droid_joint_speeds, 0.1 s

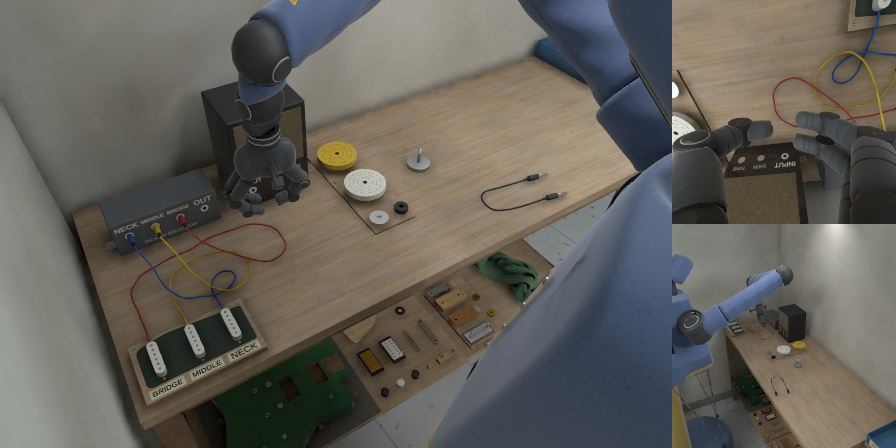R joints 117 15 -113 113 -69 10 119, 685 28 128, 13 -5 -99, 40 92 1, 24, tips 0 -24 158, 15 22 160, -15 23 160. Torso joints 652. Base. Camera 48 430 821, 52 -48 -71, -68 -74 0

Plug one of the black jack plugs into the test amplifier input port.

[0.18, 0.40, -0.21, 0.43, 0.05, 0.01, 0.92, 0.84, 0.000, 0.000, 0.000, 0.000, 0.000, 0.000, 0.000, 0.000, 0.000, 0.002, 0.000, 0.000, 0.00]
